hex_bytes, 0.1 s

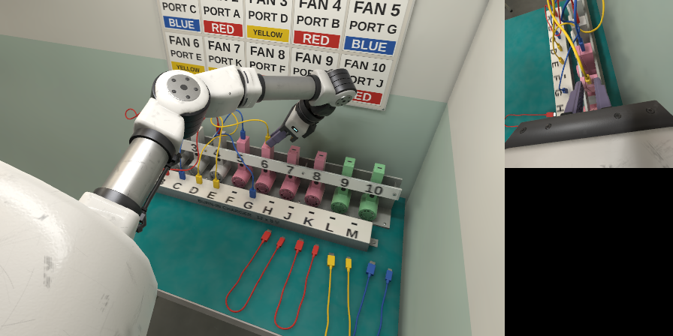R 48 519 723, -60 77 23, 36 0 93, 21. Base. Camera 691, -1 65 76, 100 1 0

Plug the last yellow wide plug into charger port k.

8188047D07E37DB7FBCFC800800800
